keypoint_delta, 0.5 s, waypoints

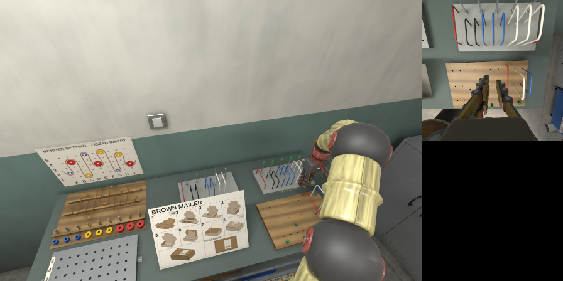R 470 843 607, -1 100 0, 97 1 25, 17. Base. Camera 1898, 0 67 74, 100 0 0

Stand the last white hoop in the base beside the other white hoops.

R595505495502501500502500500 B500500500
